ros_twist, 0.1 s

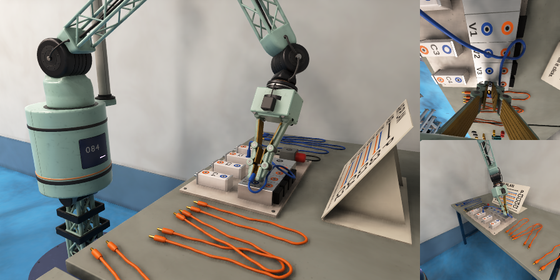R 807 4 883, -7 -48 -88, 99 -15 1, 11. Base. Camera 1077 -735 1208, -48 83 -29, 87 50 0

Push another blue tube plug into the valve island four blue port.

twist: {linear: {x: -0.001, y: 0.000, z: 0.005}, angular: {x: 0.00, y: 0.00, z: 0.00}}
gripper: {position: 0.001}
cmd_vel: {linear: {x: 0.000, y: 0.000}, angular: {z: 0.00}}
